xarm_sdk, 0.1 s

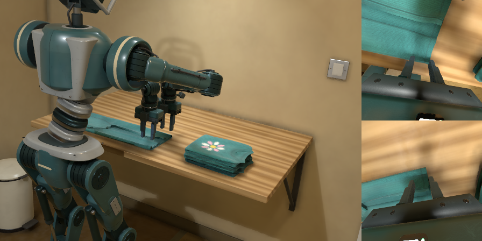R 446 -137 857, 0 -1 -100, -1 -100 1, 36. L 308 -126 857, 1 1 -100, 2 -100 -1, 36. Base. Camera -1080 -1009 1544, 83 44 -35, 49 -87 7
right.set_servo_cartesian([445.9, -137.0, 856.8, 179.7, -0.1, -0.8])
right.set_gripper_position(279)
left.set_servo_cartesian([308.4, -126.5, 857.3, -179.5, -0.4, 1.3])
left.set_gripper_position(279)
base.move(0.0, 0.0, 0.0)

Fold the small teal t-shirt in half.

right.set_servo_cartesian([446.9, -137.3, 856.8, 179.6, -0.1, -0.7])
left.set_servo_cartesian([308.5, -132.8, 856.3, -179.5, -0.4, 0.6])
